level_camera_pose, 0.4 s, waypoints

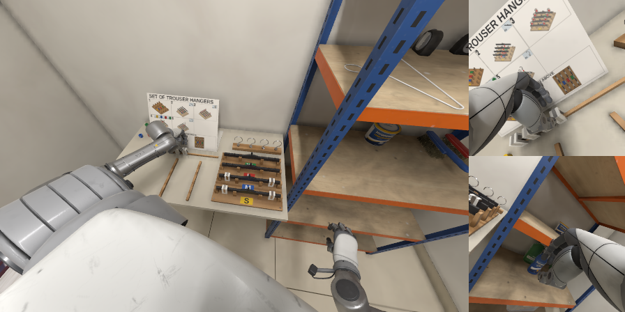R 372 671 151, 23 87 44, 41 -49 77, 26, tips 15 30 134, 25 71 135, 6 72 136, -11 72 131. L -294 669 617, 1 100 0, -14 1 -99, 32, tips 15 -27 134, 26 -74 135, 7 -75 136, -11 -43 71. Base. Head 33 51. Camera 1593, 0 78 63, 100 0 0
R593668288523587544541451577026t500500500i500500500m500500500r500500500 L427667404501600500486501401032t500500500i500500500m500500500r500500500 B500500500 E500500

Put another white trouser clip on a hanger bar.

L427675404500600499485499401031
